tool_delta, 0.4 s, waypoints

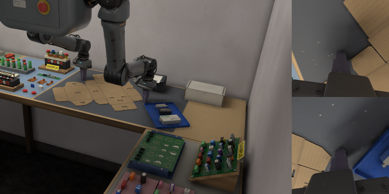R 60 724 1514, 0 100 0, 84 1 -53, 0. L -325 724 1757, 0 100 0, 84 0 -53, 0. Base. Camera 736, 4 42 91, 100 -9 0

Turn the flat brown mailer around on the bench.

R500496501500500500500 L501505500500500500500
